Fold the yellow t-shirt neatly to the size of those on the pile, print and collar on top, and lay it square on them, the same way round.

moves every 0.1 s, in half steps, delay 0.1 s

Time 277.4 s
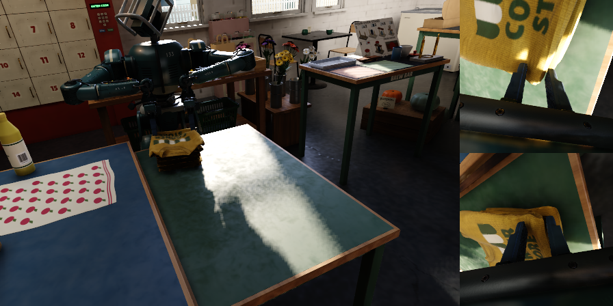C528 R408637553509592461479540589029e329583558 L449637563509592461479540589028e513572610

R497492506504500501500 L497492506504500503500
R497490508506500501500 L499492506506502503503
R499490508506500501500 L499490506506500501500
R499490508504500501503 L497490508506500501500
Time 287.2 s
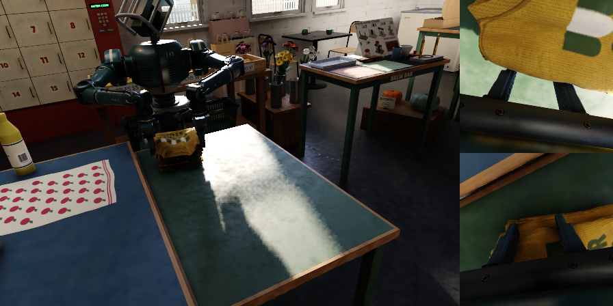C528 R412641522500600500474500597053e344583556 L460641535500600500475500597053e500577598

R504496501 L496496499
R504494501 L494494497
R506496501 L492494497
R508496501 L492496499
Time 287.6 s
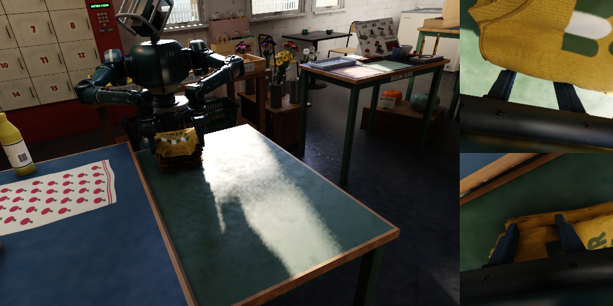C528 R412640522500600500474500597053e345583556 L459640535500600500475500597053e500576598

R510496502 L492498499
R510496502 L490498498
hold
R502500500
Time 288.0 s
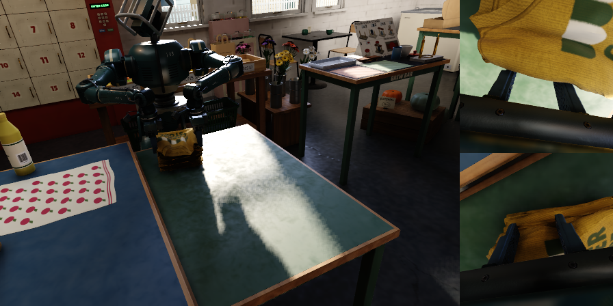C528 R414639523500600500474500597053e347583556 L458639535500600500475500597053e498576598

L500500500
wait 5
R498500500 L504500501
R494500499 L506500501
R492500499 L510500502
R490500496 L512500502
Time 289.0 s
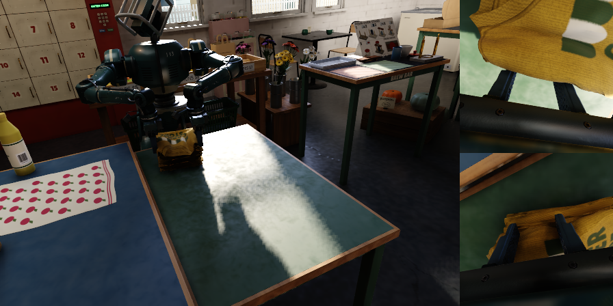C528 R414639523500600500474500597053e346583556 L458639535500600500475500597053e499576598

R487500496 L513500504
R485500495 L513500504
R483500495 L515500505
R484500497 L515502505
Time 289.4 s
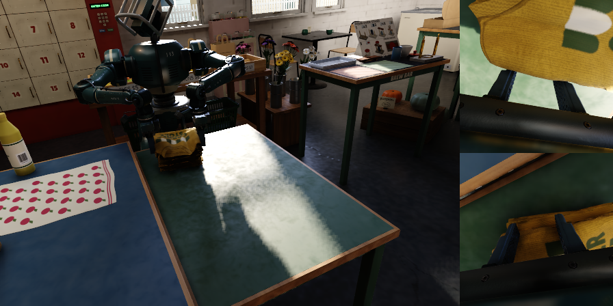C528 R411639522500600500474500597053e344583556 L461639535500600500475500597053e501576599

R484500497 L516502503
R487500496 L514498502
R489494496 L511492504
R488484500500500500503 L509482506500500500503
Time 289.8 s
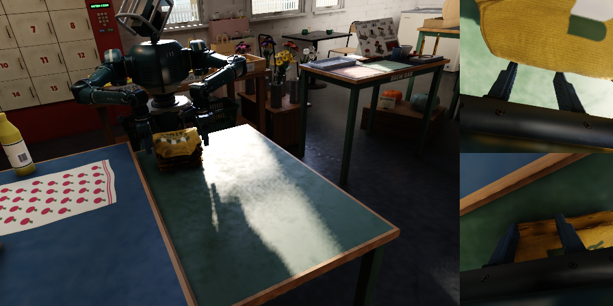C528 R408639521500600500474500597053e341583556 L464639536500600500475500597053e503576601

R487470502 L509470506
R489460502500500500505 L509462508500500500505
R491456505 L507456509
R493454505500500500504 L503452509500500500504e507472507
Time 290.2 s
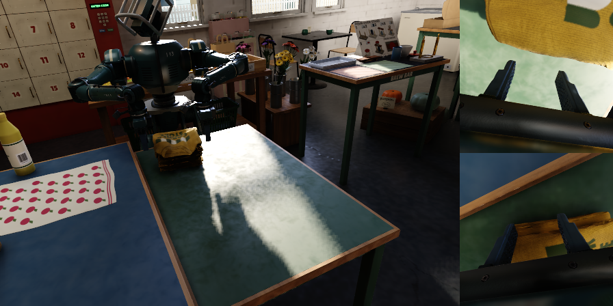C528 R406634521500600500474500597059e339580556 L466635537500600500475500597059e505574602

R495454505 L501454506e503474505
R497456508500500500506 L499458506500500500506e503480505
R499456508 L499458506e501476504
R497456508500500502507e500474500 L499456508500500500507e501478504
